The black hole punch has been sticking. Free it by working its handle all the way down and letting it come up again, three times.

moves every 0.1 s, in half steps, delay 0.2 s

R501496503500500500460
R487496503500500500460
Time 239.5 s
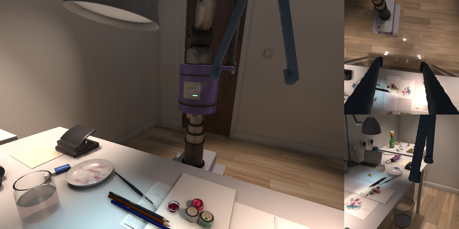C517 R561513386500600501589500455190e554346474

R467498504500500500460
R440498504497500501460
R419498507497500501460
R403498512497500501460
R393498509496500503460
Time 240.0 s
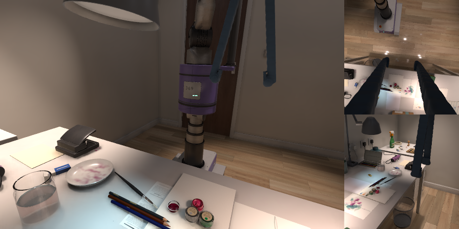C517 R552514386500600500589500455116e550345475

R388500509498500504460
R387500511497500505460
R388502509497500505460
R388502509497500505466
R388502509497500505500
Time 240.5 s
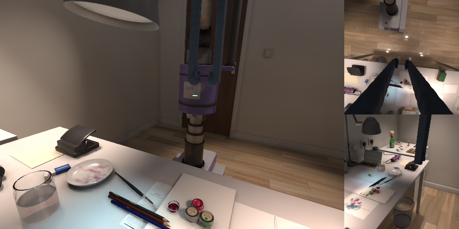C517 R522514389500600497589499455020e536344477

R388504509
R390506510497500505500
R390508510497500505500
R389510512497500505500
R387512511497500505500
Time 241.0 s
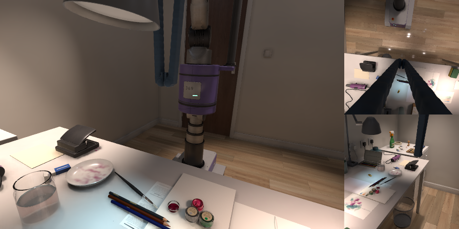C517 R492516391499600495589499455000e522345479

R390512510496500504500
R391514508
R390518510497500505500
R391522508497500505500
R394526512497500505500
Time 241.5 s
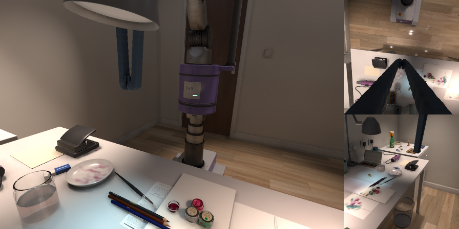C517 R462521393498600492590498456000e506350479

R393528509496502504500
R397536509496502504500
R400542508496500507500
R411548509
R427552508497500505500
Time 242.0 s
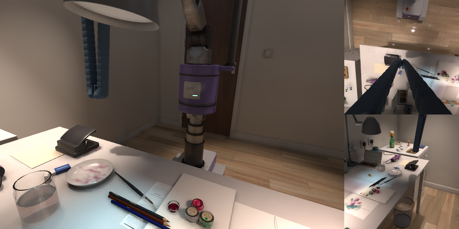C517 R434530395497599490589498455000e489359478

R446548505
R467538504
R485520504498500504500
R494506504
hold
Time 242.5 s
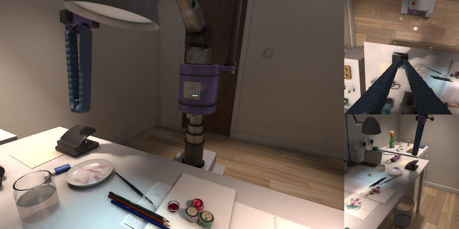C517 R418542396495599489590499456000e477370475

R502496501
hold
hold
hold
R501492503
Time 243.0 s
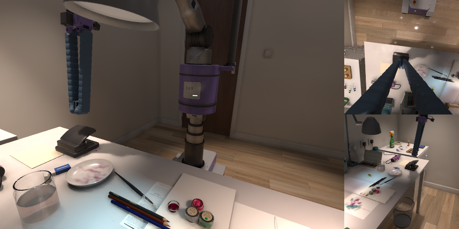C517 R418543397494599488590500456000e477370475

hold
hold
hold
R500514504
R497530505
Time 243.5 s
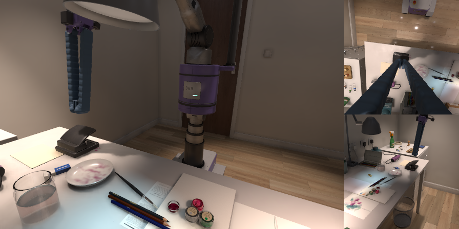C517 R418542397494599488590500456000e477369475

R495548506
R496558507
R499556506497502501500
R500544504
R501522503
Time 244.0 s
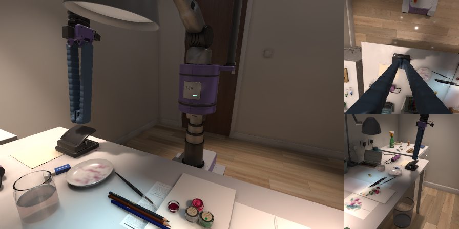C517 R417554398494599488590500455000e474375473

R500508500
R501518503
R503526504
R503530504
R503532504
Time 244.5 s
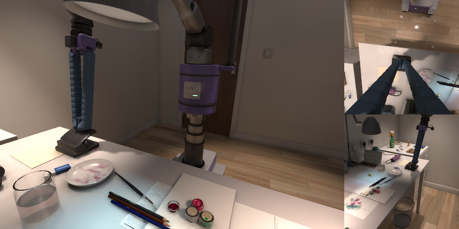C517 R417560399494599487589500455000e472378471

R501532503
R502530501
R502530501
R500532500
R500532500
